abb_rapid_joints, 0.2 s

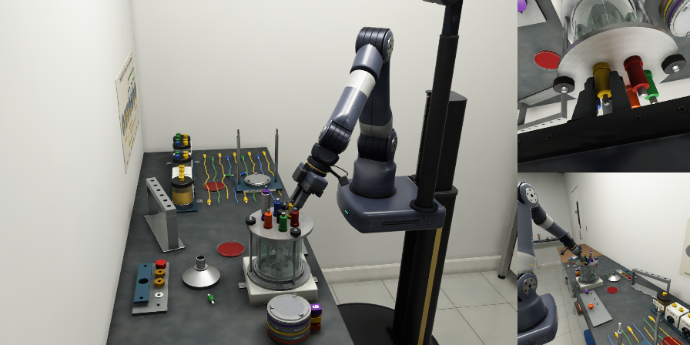R joints -52 25 97 -33 39 66, 415 328 1078, 50 7 -87, -14 99 0, 18. Torso joints 582. Base. Camera 673 1534 1713, -12 -91 -39, -99 13 0
MoveAbsJ [-51.9,25.5,97.3,-33.1,39.4,66.5], vmax, fine, tool0;
g_MoveTo 18.5;
Set_torso [582.2];
Set_base [0.0,0.0,0.0];

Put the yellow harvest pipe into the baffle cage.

MoveAbsJ [-52.1,25.4,97.5,-33.2,39.5,66.8], vmax, fine, tool0;
g_MoveTo 30.5;
Set_base [0.0,0.1,0.0];
